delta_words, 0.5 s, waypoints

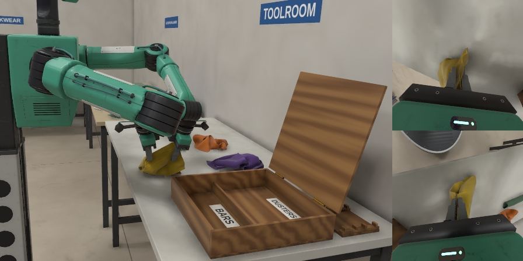R -159 442 1343, 7 93 37, -31 -34 89, 4. L -70 450 1374, -27 93 25, 30 33 -89, 9. Base. Camera 1378, 1 24 97, 100 -4 0

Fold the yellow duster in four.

R right 9 down 32 near 38 tipaway 5 cw 1 tipleft 2 close 4 L right 11 down 27 near 39 tipaway 6 cw 1 tipleft 2 close 3 B500500500
